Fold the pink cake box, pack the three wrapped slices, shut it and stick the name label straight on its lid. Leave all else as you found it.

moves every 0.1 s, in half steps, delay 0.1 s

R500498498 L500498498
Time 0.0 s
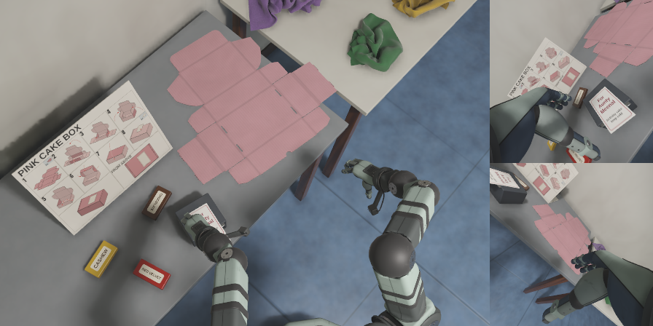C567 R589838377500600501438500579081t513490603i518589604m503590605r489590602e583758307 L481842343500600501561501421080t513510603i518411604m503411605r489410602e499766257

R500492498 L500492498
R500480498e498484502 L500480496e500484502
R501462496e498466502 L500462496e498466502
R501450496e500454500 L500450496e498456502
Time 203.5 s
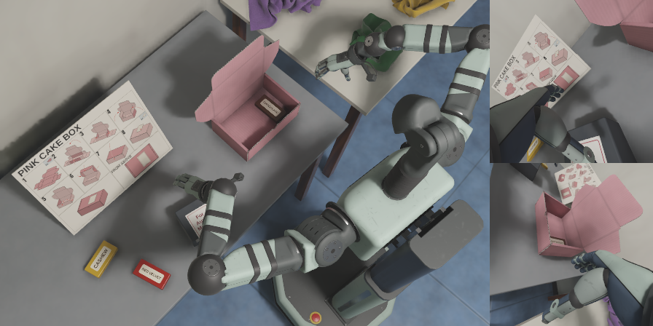C567 R582857475500600500400500509081t513489603i518589604m503589606r489590602e668782455 L472863372500600500582500443080t513531589i518390590m503390591r489389588e491800291

L435500403498494500500e547638424
L431500398498494500500e553596443
L428502390498492500500e554550447
L428498392498492500500e546518452
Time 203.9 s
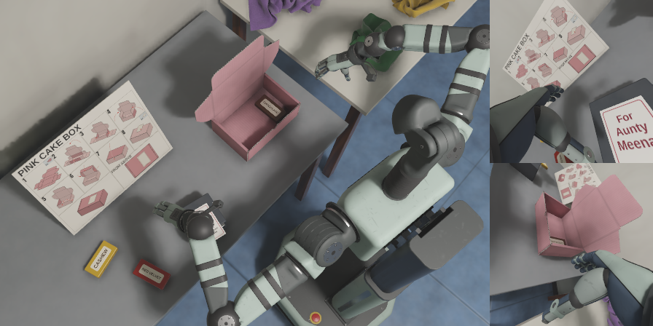C567 R582857475500600500400500509081t513489603i517589604m503589606r489590602e668782455 L458863351501600500585500447080t513531589i518390590m503390591r489389588e502823277

L428498392498492502500e541494457
L431498398500494502500e534484464
L443516416500496502500
L461540442500496502500
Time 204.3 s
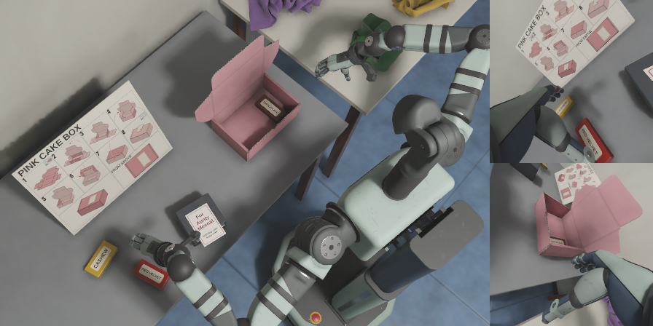C567 R582857475500600500400500509081t513489603i517589604m503589606r489590602e668782455 L444864329500600500587500451080t513531589i518390590m503390591r489389588e510822270

L480566468
L495580489
L502560498
hold
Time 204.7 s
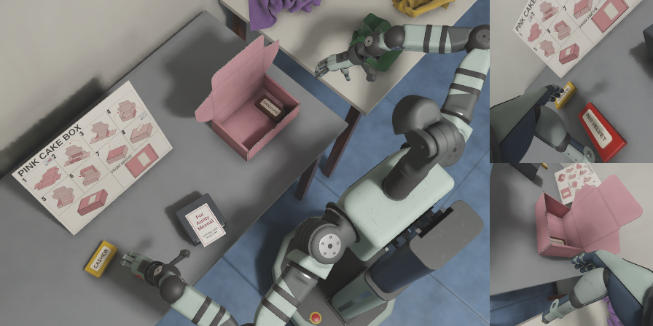C567 R582857475500600500400500509081t513489603i517589604m503589606r489590602e668782455 L440878323500600500588500452080t513531589i518390590m503390591r489389588e513825268

hold
hold
L502498500
hold
L502506498
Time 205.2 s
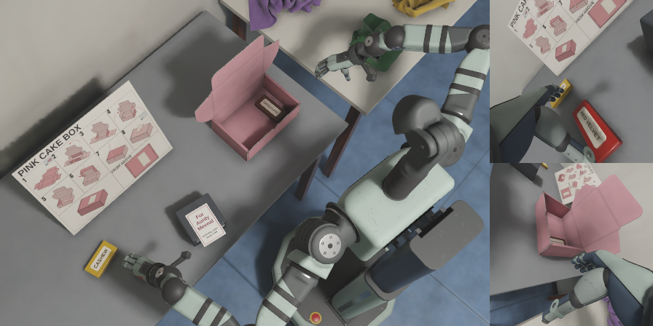C567 R582857475500600500400500509081t513489603i518589604m503589606r489590602e668782455 L440879323500600500588500452080t513531589i518390590m503389591r489389588e513825268

L498524496
L497540494
L497542494
L500542496
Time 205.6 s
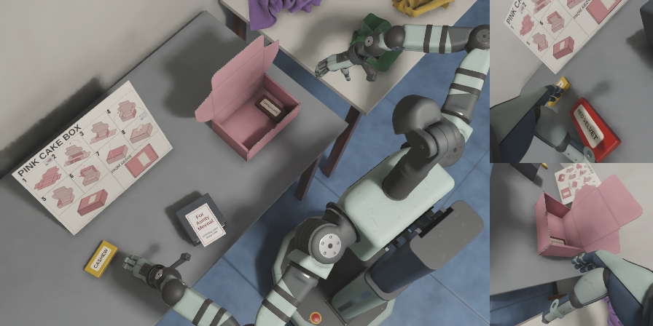C567 R582857475500600500400500509081t513489603i518589604m503589606r489590602e668782455 L439885322500600500588500452080t513531589i518390590m503389591r489389588e513826268

L500540498
L502534500
L502518500
hold
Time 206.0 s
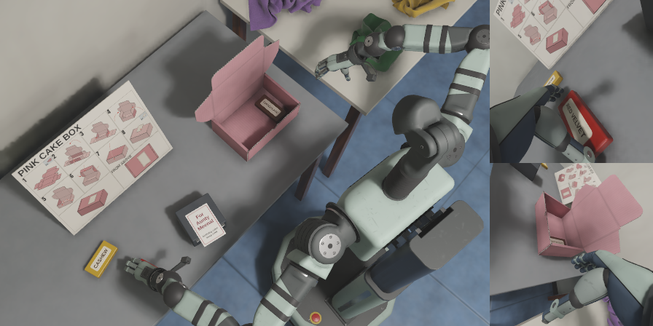C567 R582857475500600500400500509081t513489603i518589604m503589606r489590602e668782455 L439893322500600500588500452080t513531589i518390590m503389591r489389588e513827269

hold
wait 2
L504498500
L506498501
hold
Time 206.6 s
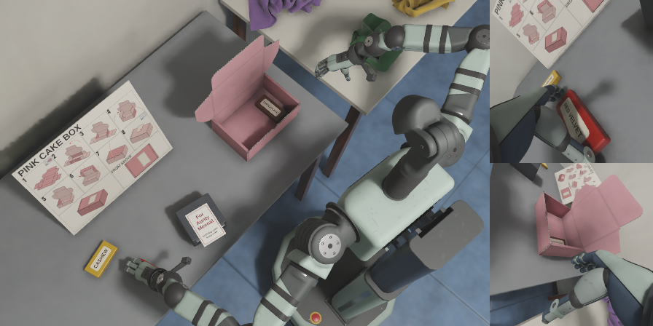C567 R582857475500600500400500509081t513489603i518589604m503589606r489590602e668782455 L439893322500600500588500452080t513531589i518390590m503389591r489389588e513827269

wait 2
Lt500498502i500502502m500503502r500503502
Lt500494505i500506505m500506505r500507505
Lt500491507i500509507m500509507r500510508
Lt500490508i500511508m500511508r500511508
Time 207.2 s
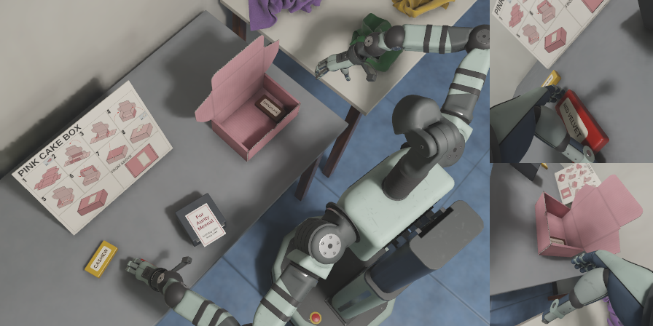C567 R582857475500600500400500509081t513489603i518589604m503589606r489590602e668782455 L439893322500600500588500452080t513527593i518395594m503395595r489395592e513827269

Lt500495505i500512508m500512508r500511508
Lt500505497i500510507m500512508r500511507
Lt500504496i500501500m500498498r500502501
Lt500499499i500500499
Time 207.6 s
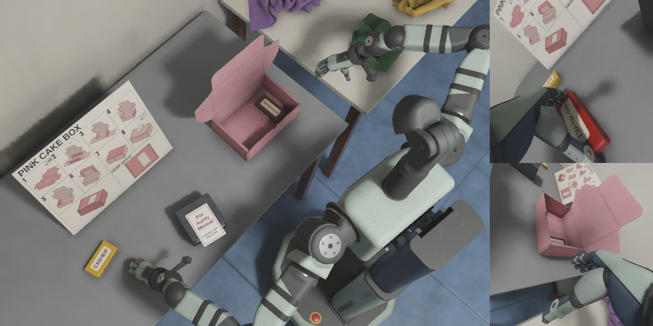C567 R582857475500600500400500509081t513489603i517589604m503589606r489590602e668782455 L439893323499600500588501452080t513528594i518402600m503405603r489406600e513827269

L504502498i500500498m500495495
Lt500491506i500506502m500503502r500501500
Lt499494503i500508502m500505503r501500500
Lt500496502
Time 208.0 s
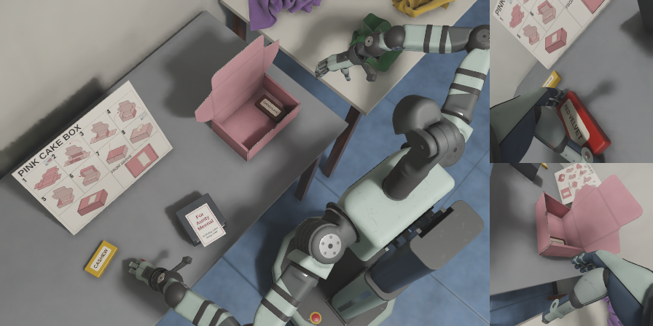C567 R582857475500600500400500509081t513489603i518589604m503589606r489590602e668782455 L439893322500600500588500452080t513523597i518404600m503403601r489405599e513827269

Li500505502
Li500506503m500502501
Lt499498501i500507503
Li500508503m500503501r499501500
Lt499497502i500509504
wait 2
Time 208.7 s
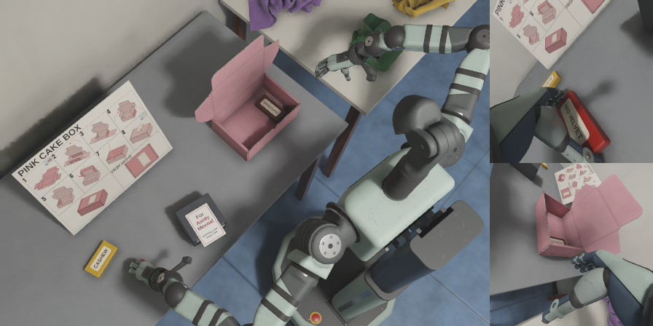C567 R582857475500600500400500509081t513489603i517589604m503589606r489590602e668782455 L439893322500600500588500452080t513521598i518404600m503405602r489404598e513827269

L502484500
L502466500
L500442500
L502424500
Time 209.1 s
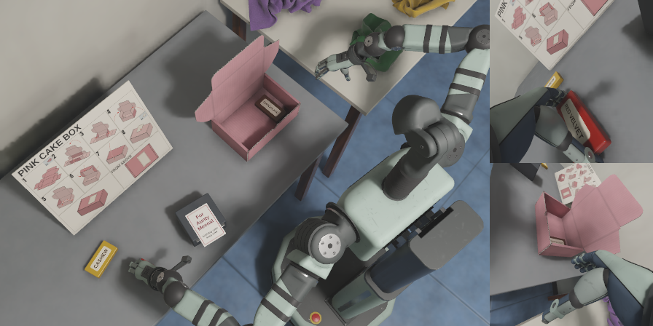C567 R582857475500600500400500509081t513489603i518589604m503589606r489590602e668782455 L439889322500600500588500452080t513521598i518404600m503405602r489404598e513826268

L502414500
L504414501
L510420513t499498500i499510503m500503501r500499500
L520432528498502500500
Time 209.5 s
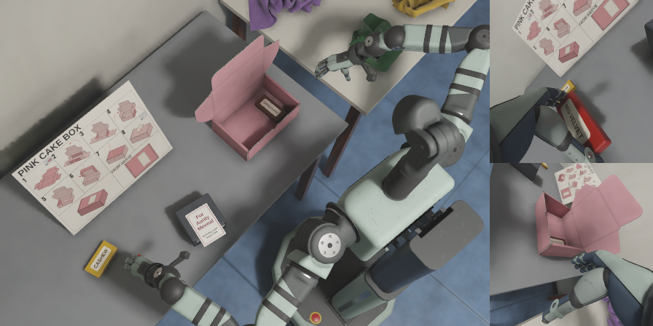C567 R582857475500600500400500509081t513489603i518589604m503589606r489590602e668782455 L440871323500600500588501452080t513521598i518404600m503405602r489404598e512822268

L537456554498504500500
L556478580500506498500
L569494598500506498500
L572498604500506500500
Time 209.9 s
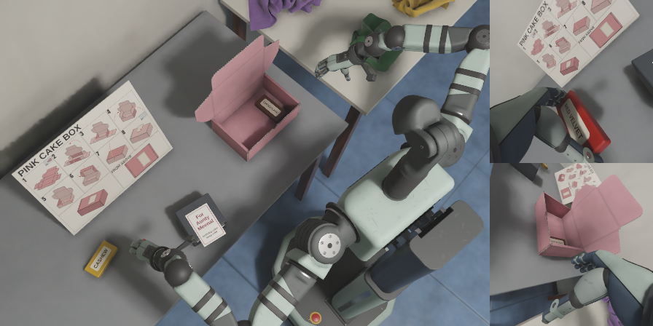C567 R582857475500600500400500509081t513489603i517589604m503589606r489590602e668782455 L448863336500600500586500450080t513520598i518404600m503405602r489403598e506819272

L576500607500506500500
L576498607500508500500
L574498608500508500500
L574498608500508500500
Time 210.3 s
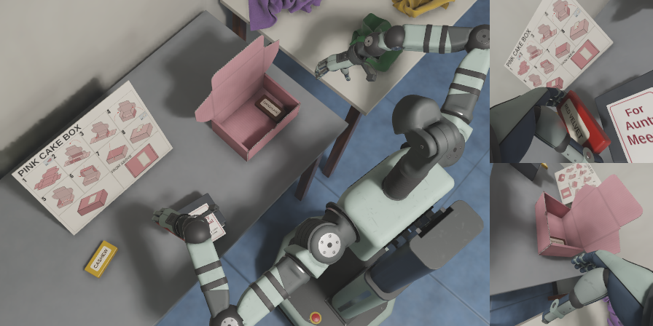C567 R582857475500600500400500509081t513489603i518589604m503589606r489590602e668782455 L463864359500600499584500445080t513520598i518404600m503405602r489403598e494809285

L574500606500506500500
L574498606502506500500m500504501r500501500
L576498607502508500500e472426645
L576498607500508500500e491418656
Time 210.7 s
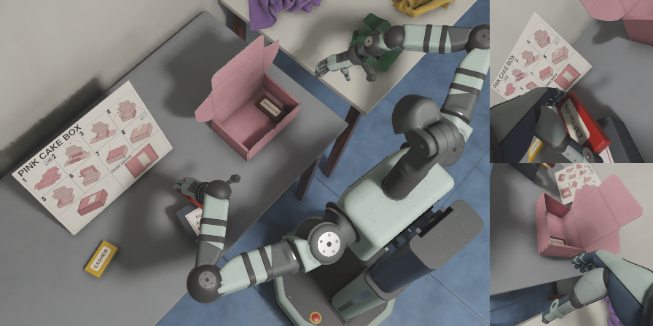C567 R582857475500600500400500509081t513489603i518589604m503589606r489590602e668782455 L477864383500600499581500441080t513520598i518404600m503405602r489404598e484795311

L574496608500506500500e510426658
L572498606500506500500
L572498606502506500500
L574498608502508500500
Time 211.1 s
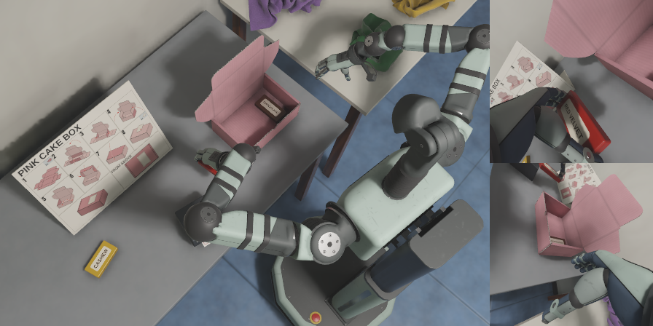C567 R582857475500600500400500509081t513489603i517589604m503589606r489590602e668782455 L492864406500600499578500437080t513520598i518404600m503405602r489404598e488783343

L574498606502508500500
L574498606500508500500e556502610
L574498606500508500500e561512603
L574500606500508500500
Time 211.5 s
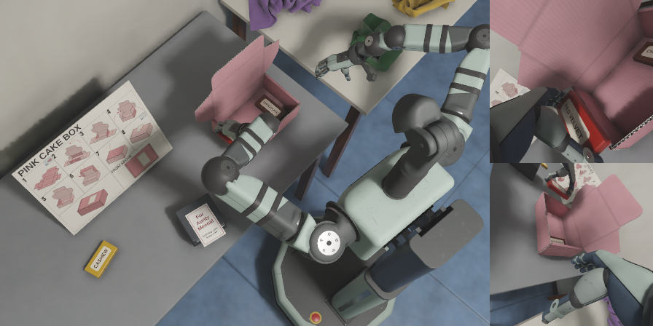C567 R582857475500600500400500509081t513489603i518589604m503589606r489590602e669781455 L507864430500600499574499433080t513520598i518404600m503405602r489404598e499783368

L574498606502508500500
L567498598502506500500
L544498561502504500500
hold
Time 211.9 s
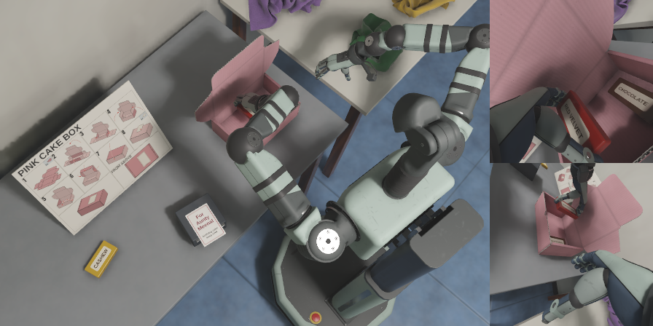C567 R583857475500600500400500509081t513489603i518589604m503589606r489590602e669781455 L521864452500600499571499429080t513520598i518404600m503405602r489404598e513785383

hold
L495498495
hold
L502502498
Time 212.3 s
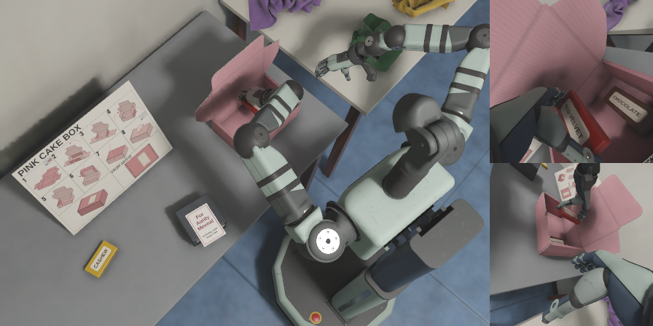C567 R582857475500600500400500509081t513489603i518589604m503589606r489590602e668781455 L521864452500600500570500429080t513520598i518404600m503405602r489404598e513785383

L502524498
L500548496
L499562494e496548513
L500564496e498548512
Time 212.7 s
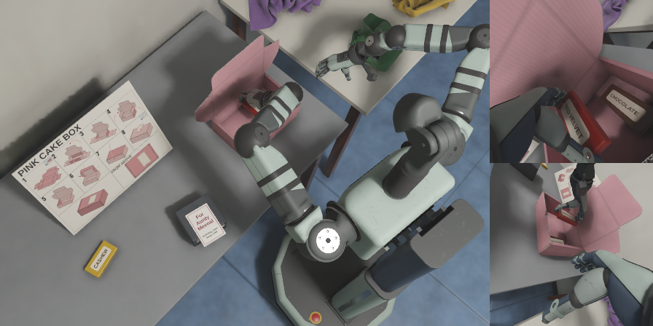C567 R583857475500600500400500509081t513489603i518589604m503589606r489590602e669781455 L522871453500600500570500429080t513520598i518404600m503405602r489404598e513791385

L500564496
L500558496
L500550496
L500544496
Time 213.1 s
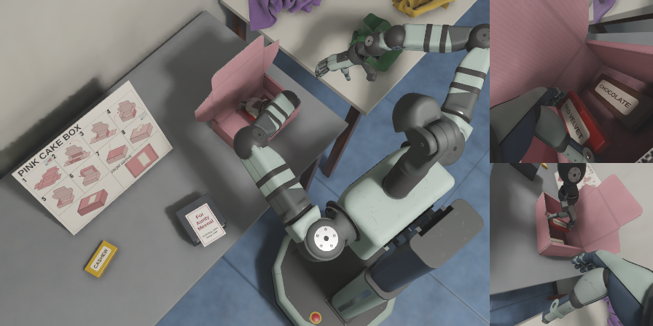C567 R582857475500600500400500509081t513489603i517589604m503589606r489590602e669781455 L521884452500600499571500429080t513520598i518404600m503405602r489404598e513798387

L502540498
L502534498
L500518498
hold
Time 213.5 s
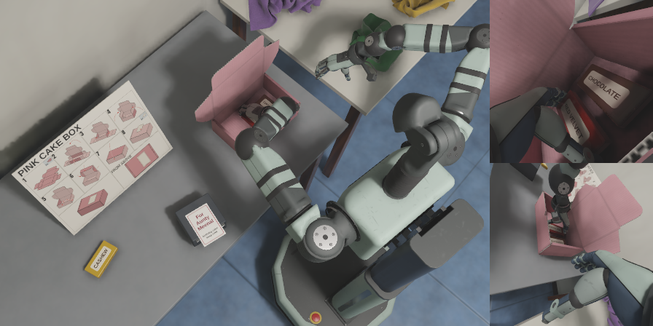C567 R582857475500600500400500509081t513489603i517589604m503589606r489590602e668781455 L522892452500600500571500429080t513520598i518404600m503405602r489404598e514803388

L500502496
hold
L500498498
hold
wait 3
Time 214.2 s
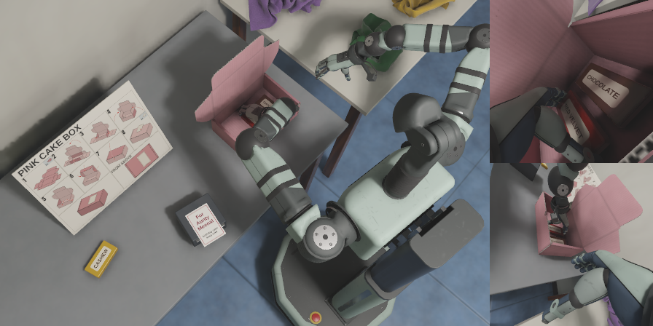C567 R582857475500600500400500509081t513489603i517589604m503589606r489590602e668781455 L522892452500600500571500429080t513520598i518404600m503405602r489404598e514803388

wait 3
Lt498498501i500509503
L500500496t499499501i500504502m500502501
L500502496t500500499i500499500m500499500
Lt500501499r500499500
L500502496t502501499i500500499m500499499r500499499
Lt497501499r500498499
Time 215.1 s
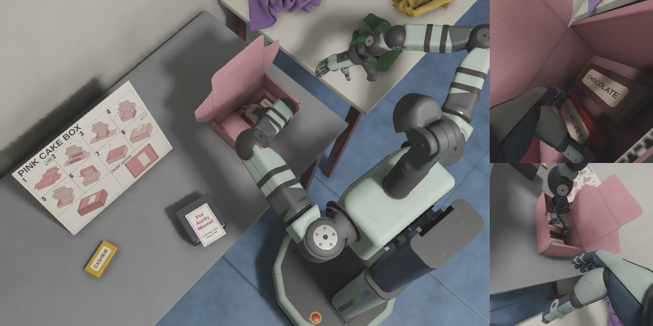C567 R583857475500600500400500509081t513489603i518589604m503589606r489590602e668781455 L522892452500600500571500429080t513521597i518401599m503403602r489403598e514803388

Lt498502498i500500499m500499498r500498498
Lt497506495i500495496m500494495r500494496
Lt500507494i500493495m500491493r500493496
Lm500492495r500494496
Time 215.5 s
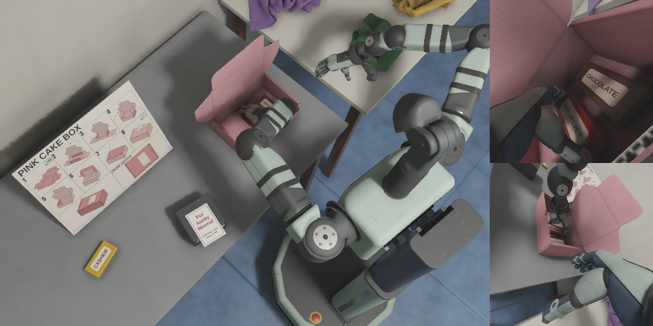C567 R582857475500600500400500509081t513489603i517589604m503589606r489590602e668781455 L522892452500600499571500429080t511526594i518400597m503400599r489400595e514803388

Lt501501500i500497498m500496498
Lt501499502
hold
L500496498t500498501
Lt500499501i500500501
